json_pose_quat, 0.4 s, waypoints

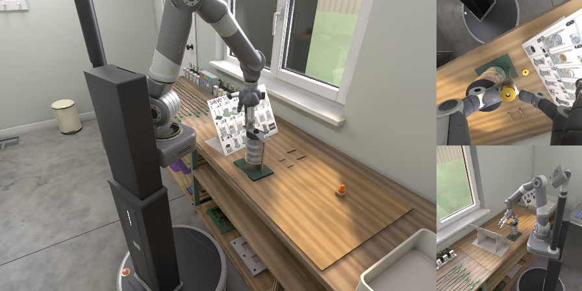R 423 -154 229, 0 0 -100, 74 67 0, 34, tips 0 -30 158, 30 124 157, 0 27 160, -30 124 157. Base. Camera -479 -742 780, 64 55 -53, 65 -76 0
{"arm": {"position": [0.423, -0.154, 0.229], "rotation": [0.002, -0.404, -0.915, -0.001], "gripper": 0.034, "thumb": [0.000, -0.030, 0.158], "index": [0.030, 0.124, 0.157], "middle": [0.000, 0.027, 0.160], "ring": [-0.030, 0.124, 0.157]}, "base": [0.000, 0.000, 0.000]}

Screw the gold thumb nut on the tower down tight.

{"arm": {"position": [0.421, -0.153, 0.228], "rotation": [0.002, 0.007, -1.000, 0.000], "thumb": [0.000, -0.030, 0.157]}}
